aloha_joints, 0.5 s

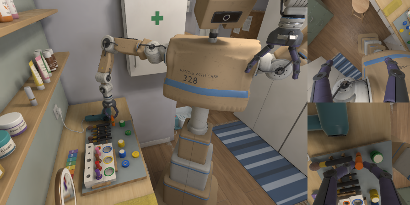R joints 50 100 -112 101 -29 -3 -27, 79 -590 890, -2 1 -100, -41 91 2, 15, tips 0 -16 145, 0 16 146. L joints -2 147 71 125 -74 77 -91, 169 226 1387, 0 0 -100, 0 -100 0, 126, tips 0 75 146, 0 -74 147. Torso joints 651. Base. Camera 844 52 1620, -78 -32 -54, -38 93 -1
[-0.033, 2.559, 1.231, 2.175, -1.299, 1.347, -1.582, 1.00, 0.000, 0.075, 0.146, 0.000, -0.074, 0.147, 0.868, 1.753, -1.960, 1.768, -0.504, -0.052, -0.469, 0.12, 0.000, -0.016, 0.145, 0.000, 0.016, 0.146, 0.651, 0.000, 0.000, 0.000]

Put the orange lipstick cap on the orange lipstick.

[-0.033, 2.559, 1.231, 2.176, -1.300, 1.347, -1.583, 1.00, 0.000, 0.075, 0.146, 0.000, -0.074, 0.147, 0.854, 1.714, -1.988, 1.735, -0.458, -0.052, -0.459, 0.20, 0.000, -0.021, 0.146, 0.000, 0.020, 0.147, 0.651, 0.000, 0.000, 0.000]
